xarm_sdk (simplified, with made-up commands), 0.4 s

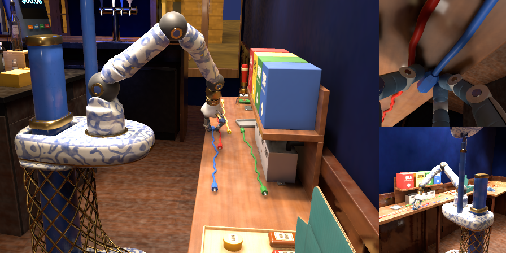R 409 322 17, -12 41 -90, -99 -14 7, 14, tips 0 -33 147, 3 1 148, -8 1 150. Base. Camera 623 -1240 503, -18 94 -29, 98 20 1
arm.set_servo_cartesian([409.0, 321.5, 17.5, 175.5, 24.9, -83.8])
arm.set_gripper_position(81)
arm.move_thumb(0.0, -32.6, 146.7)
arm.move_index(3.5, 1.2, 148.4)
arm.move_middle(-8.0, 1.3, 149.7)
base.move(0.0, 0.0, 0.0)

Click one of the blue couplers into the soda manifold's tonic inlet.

arm.set_servo_cartesian([404.9, 322.0, 13.8, 173.6, 24.7, -84.4])
arm.set_gripper_position(247)
arm.move_thumb(0.0, 1.8, 129.2)
arm.move_index(-36.4, -21.1, 103.7)
arm.move_middle(36.4, -21.6, 102.4)
